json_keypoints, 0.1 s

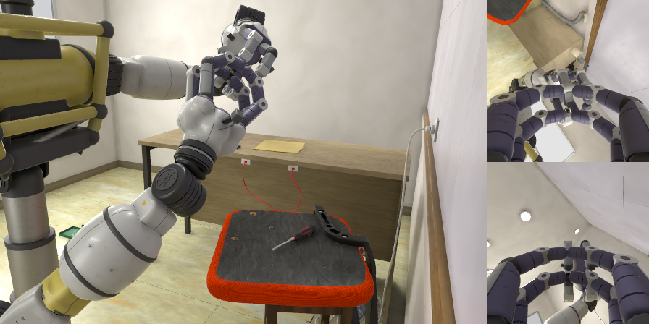R 583 135 1239, 11 72 69, 62 49 -61, 0, tips 29 -12 210, 29 11 210, -29 15 211, -29 -16 211. L 572 169 1207, 20 -85 -48, 76 -18 62, 15, tips 29 20 210, 29 -20 210, -29 -20 210, -29 20 210. Camera 888 -740 1274, -30 91 -28, 95 32 1
{"right": {"points": [569.9, 48.4, 1156.9, 577.2, 129.7, 1245.3, 589.5, 139.5, 1233.0], "thumb": [29.5, -12.4, 210.1], "index": [29.5, 10.5, 210.2], "middle": [-29.5, 15.4, 211.4], "ring": [-29.5, -15.7, 211.2]}, "left": {"points": [548.5, 271.5, 1265.1, 585.8, 166.2, 1218.0, 559.0, 172.4, 1196.1], "thumb": [29.5, 20.3, 210.1], "index": [29.5, -20.5, 210.4], "middle": [-29.5, -20.5, 210.2], "ring": [-29.5, 20.2, 210.3]}}

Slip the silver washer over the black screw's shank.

{"right": {"points": [569.9, 48.3, 1156.9, 577.2, 129.7, 1245.4, 589.5, 139.5, 1233.1], "thumb": [29.5, -12.0, 210.1], "index": [29.5, 8.9, 209.3], "middle": [-29.5, 11.5, 209.6], "ring": [-29.5, -11.1, 209.6]}, "left": {"points": [548.8, 270.1, 1264.1, 586.0, 164.9, 1216.9, 559.4, 171.0, 1195.2], "thumb": [29.5, 20.0, 210.1], "index": [29.5, -21.0, 210.3], "middle": [-29.5, -20.0, 210.2], "ring": [-29.5, 19.7, 210.3]}}
